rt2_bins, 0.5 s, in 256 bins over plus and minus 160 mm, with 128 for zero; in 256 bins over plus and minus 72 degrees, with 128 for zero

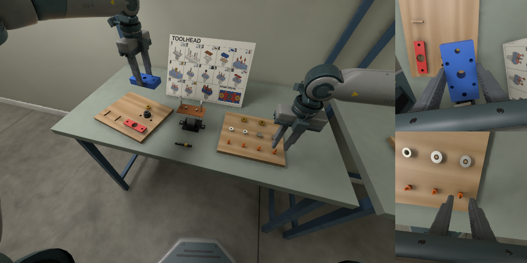R 485 -289 925, -1 0 -100, -24 -97 0, 30. L 730 244 1037, 0 1 -100, 94 -33 0, 58. Base. Head 2 49. Camera 134 2 1399, 65 2 -76, 3 -100 0

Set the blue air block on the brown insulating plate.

0 128 128 128 128 128 128 195 94 46 129 128 128 134 160 128 128 128 128 128
